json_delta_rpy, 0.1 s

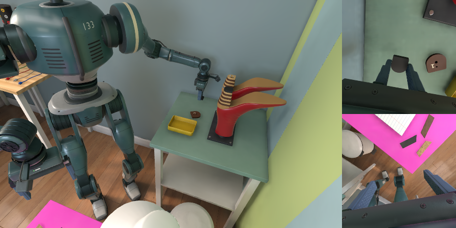R 370 -191 200, 0 0 -100, 0 -100 0, 110. L 84 630 63, 0 1 -100, 60 -80 0, 34. Base. Camera 802 -69 731, -64 43 -64, 54 84 3

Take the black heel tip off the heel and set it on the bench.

{"left": {"position": {"x": -0.8, "y": 0.1, "z": -11.6}, "grip": 0.00}}
